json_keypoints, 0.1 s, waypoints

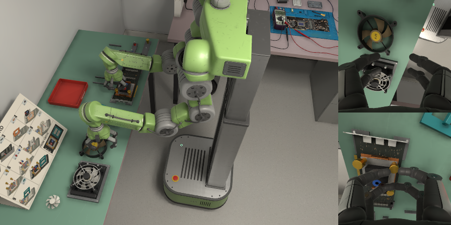R 521 -97 41, 2 -7 -100, 98 17 0, 13, tips 17 -15 131, 18 15 131, -18 5 129, -18 -5 129. L 457 297 115, 0 0 -100, -97 -24 0, 61, tips 18 38 141, 18 -38 140, -18 -39 140, -18 39 140. Base. Camera 43 892 1295, 11 -57 -82, -98 -18 0
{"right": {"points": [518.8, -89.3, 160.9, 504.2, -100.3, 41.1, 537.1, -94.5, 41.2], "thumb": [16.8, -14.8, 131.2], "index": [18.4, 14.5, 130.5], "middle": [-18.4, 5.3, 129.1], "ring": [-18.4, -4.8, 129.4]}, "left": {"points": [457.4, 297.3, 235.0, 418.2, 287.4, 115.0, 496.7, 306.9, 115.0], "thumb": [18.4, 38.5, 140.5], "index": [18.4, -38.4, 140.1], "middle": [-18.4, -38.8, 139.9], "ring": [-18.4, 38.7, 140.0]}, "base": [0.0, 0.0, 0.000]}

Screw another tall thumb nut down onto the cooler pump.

{"right": {"points": [516.7, -85.9, 158.9, 507.2, -94.5, 39.1, 527.2, -93.9, 39.2], "thumb": [18.0, 3.1, 119.1], "index": [18.4, -8.9, 114.9], "middle": [-18.4, -15.6, 113.1], "ring": [-18.4, 16.3, 113.3]}, "left": {"points": [457.8, 298.3, 234.3, 418.5, 288.8, 114.3, 496.9, 307.4, 114.2], "thumb": [18.4, 38.6, 140.5], "index": [18.4, -38.4, 140.2], "middle": [-18.4, -38.7, 139.7], "ring": [-18.4, 39.0, 140.1]}}
